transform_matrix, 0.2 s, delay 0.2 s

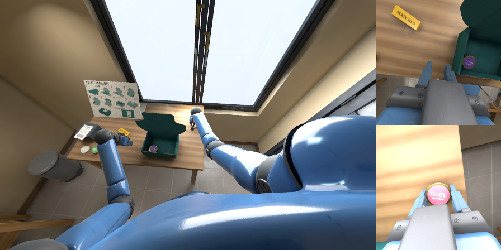R 648 -263 19, 24 -10 -97, -41 -91 0, 57. L 564 233 137, 31 -14 -94, -41 -91 0, 32. Base. Camera 99 -22 862, 54 -17 -82, -30 -95 0
right matrix: 0.881 -0.409 0.238 0.648 -0.396 -0.912 -0.105 -0.263 0.260 -0.002 -0.966 0.019; gripper: 0.057
left matrix: 0.858 -0.407 0.312 0.564 -0.382 -0.913 -0.140 0.233 0.342 0.001 -0.940 0.137; gripper: 0.032
base: 0.000 0.000 0.000

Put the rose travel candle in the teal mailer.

right matrix: 0.881 -0.410 0.238 0.645 -0.396 -0.912 -0.105 -0.263 0.260 -0.002 -0.966 0.044; gripper: 0.054
